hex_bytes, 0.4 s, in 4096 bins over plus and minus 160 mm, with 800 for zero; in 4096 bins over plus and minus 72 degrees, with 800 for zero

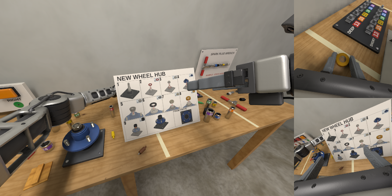R 153 110 227, -54 48 69, 84 25 48, 110. L -55 396 599, 60 61 51, 65 0 -76, 36. Base. Camera 1273, 0 54 84, 100 0 0

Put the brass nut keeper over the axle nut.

80080080080080080000088A8076DC7F5800809FC8800800800
